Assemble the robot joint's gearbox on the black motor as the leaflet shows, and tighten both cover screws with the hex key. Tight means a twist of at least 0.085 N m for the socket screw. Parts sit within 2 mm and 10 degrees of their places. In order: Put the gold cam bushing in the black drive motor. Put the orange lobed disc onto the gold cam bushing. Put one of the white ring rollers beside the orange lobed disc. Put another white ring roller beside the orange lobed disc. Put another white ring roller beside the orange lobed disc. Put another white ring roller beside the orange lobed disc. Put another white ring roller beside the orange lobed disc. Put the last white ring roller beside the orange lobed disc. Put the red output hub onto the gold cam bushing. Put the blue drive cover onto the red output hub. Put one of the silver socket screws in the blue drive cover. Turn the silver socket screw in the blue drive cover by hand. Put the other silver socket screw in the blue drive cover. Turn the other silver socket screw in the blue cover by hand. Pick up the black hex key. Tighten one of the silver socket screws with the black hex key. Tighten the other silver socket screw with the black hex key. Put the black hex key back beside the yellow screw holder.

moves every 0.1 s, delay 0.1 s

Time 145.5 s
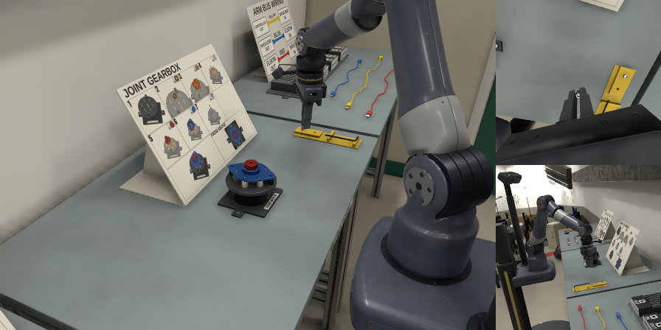C531 R542625512500600501483499599008e569519446

R479491449499449500500
R479492450500450500500
R479493449500450500500
R479494449499452500500
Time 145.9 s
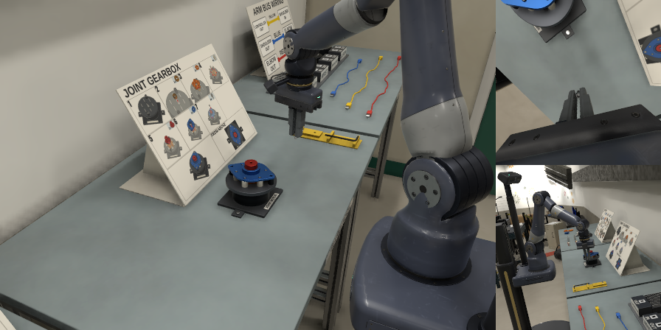C531 R533621490500600500420500560008e569512432

R479494449499454500500
R479496450499458500500
R479498451500462500500
R481500457500470501500
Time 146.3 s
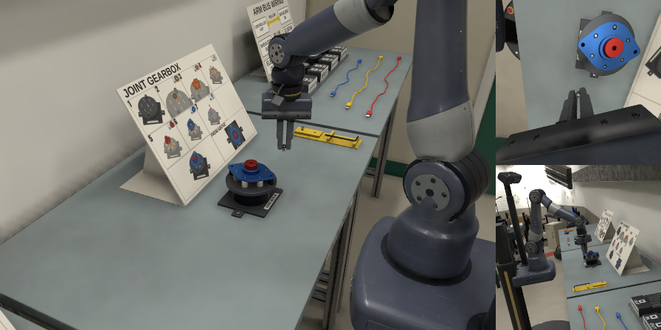C531 R523618468501600500400501495008e570508419

R485502466499479501500
R490505476499486500500
R494506486499492500500
R498504494
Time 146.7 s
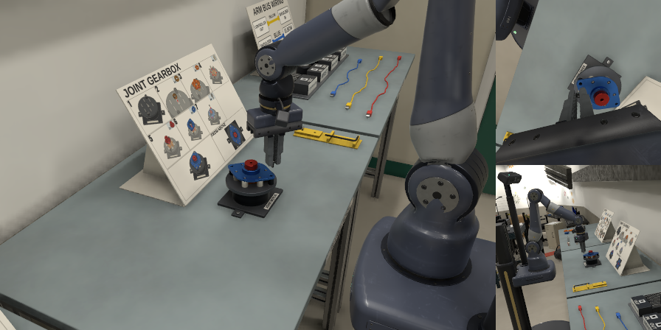C531 R516619453500600500408500461008e570507414

hold
hold
hold
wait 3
R500500502
